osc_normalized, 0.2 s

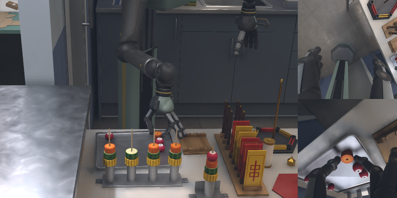R 352 -507 29, 3 -22 -97, 99 15 0, 32, tips 0 -26 145, 23 102 129, 0 24 147, -23 102 129. L 481 -62 280, 0 0 -100, 0 -100 0, 126, tips 0 76 145, 23 -74 147, 0 -74 147, -23 -74 147. Base. Camera 1195 -1807 855, -52 75 -41, 82 57 2

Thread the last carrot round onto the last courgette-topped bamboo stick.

[0.003, 0.002, -0.011, 0.000, 0.000, 0.000, 0.75, 0.000, -0.005, 0.000, 0.000, 0.000, 0.000, 0.000, 0.004, 0.000, 0.000, 0.000, 0.000, 0.000, 0.000, 0.000, 0.000, 0.000, 0.000, -1.00, 0.000, 0.000, 0.000, 0.000, 0.000, 0.000, 0.000, 0.000, 0.000, 0.000, 0.000, 0.000, 0.000, 0.000, 0.000]
